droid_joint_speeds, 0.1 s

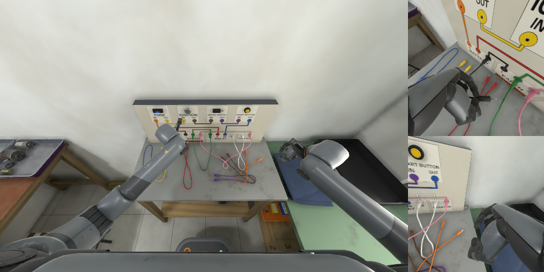R joints -19 61 -5 129 31 -61 79, 475 -351 168, 12 35 -93, 82 -56 -10, 11, tips 18 27 107, 26 65 109, 6 44 75, -13 40 67. L joints 18 25 -35 103 17 -89 120, 565 116 97, 15 -56 -81, -36 -80 49, 0, tips 16 -37 107, 24 -53 109, 6 -44 69, -13 -41 61. Torso joints 746. Base. Head 0 49. Camera 129 0 698, 66 0 -75, 0 -100 0

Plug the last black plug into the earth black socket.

[0.00, 0.00, 0.00, 0.00, 0.00, 0.00, 0.00, 0.89, 0.000, 0.000, 0.000, 0.000, 0.000, 0.000, 0.000, 0.000, 0.000, 0.000, 0.000, 0.000, 0.06, -0.47, 0.18, -0.24, -0.30, -0.33, 0.99, 1.00, 0.000, 0.000, 0.000, 0.000, 0.000, 0.000, 0.000, 0.000, 0.000, 0.000, 0.000, 0.000, 0.000, 0.000, 0.000, 0.00, 0.00, 0.00]
